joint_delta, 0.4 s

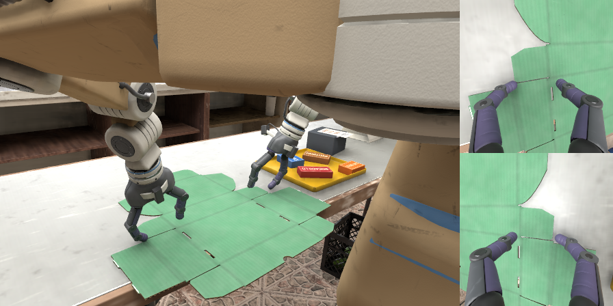R joints 81 26 -94 69 -56 -2 -138, 530 -169 833, 25 31 -92, 3 -95 -31, 65, tips 0 -41 146, 0 40 146. L joints 89 23 -113 79 -44 -1 -122, 508 139 828, 25 -30 -92, -4 -95 30, 67, tips 0 42 146, 0 -41 147. Torso joints 495. Base. Camera -18 402 1183, 73 -60 -32, -63 -78 4

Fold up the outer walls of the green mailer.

R486525505556505468528501t500500500i500500500 L498504500507502495502506t500500500i500495500 B500500500
